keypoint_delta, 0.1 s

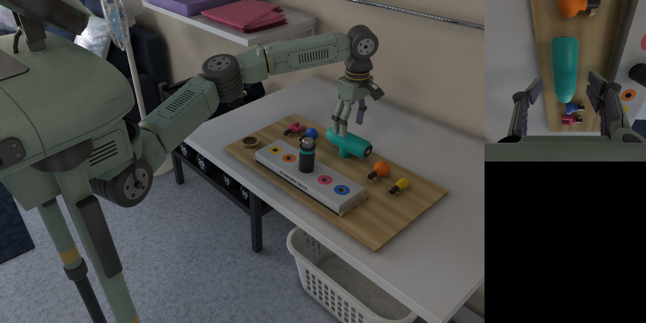R 280 621 1018, -1 100 2, -78 0 -63, 78. Base. Camera 738, -3 59 81, 100 5 0

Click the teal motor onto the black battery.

R499523501502499500502501500 B500500500
